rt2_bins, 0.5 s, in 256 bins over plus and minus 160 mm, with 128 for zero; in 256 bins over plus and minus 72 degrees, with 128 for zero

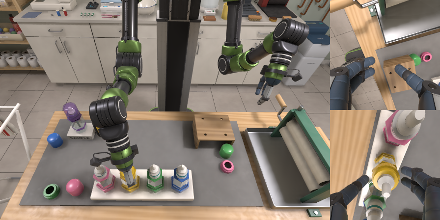R 738 -196 144, -1 0 -100, -92 -39 1, 60, tips 0 -39 145, 12 38 146, -12 38 147. L 473 298 234, 0 0 -100, 93 -36 0, 36, tips 0 27 145, 12 -27 147, -12 -26 147. Base. Camera 988 -83 734, -66 1 -75, 0 100 2

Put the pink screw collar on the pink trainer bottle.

0 127 129 172 128 128 128 134 128 128 128 128 128 128 128 128 128 128 128 128 128 128 128 181 128 128 128 128 128 128 128 128 128 128 128 128
